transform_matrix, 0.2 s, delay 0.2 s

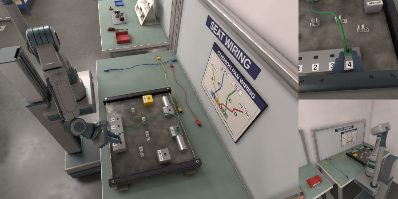R 274 -442 131, 64 -4 -77, -6 -100 0, 18. Base. Camera 324 -874 918, 17 62 -77, 96 -27 0
matrix: 0.767 -0.065 0.638 0.274 -0.052 -0.998 -0.038 -0.442 0.639 -0.004 -0.769 0.131; gripper: 0.018
base: 0.000 0.000 0.000

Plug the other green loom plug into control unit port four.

matrix: 0.773 -0.056 0.632 0.276 -0.047 -0.998 -0.031 -0.442 0.633 -0.006 -0.774 0.117; gripper: 0.000
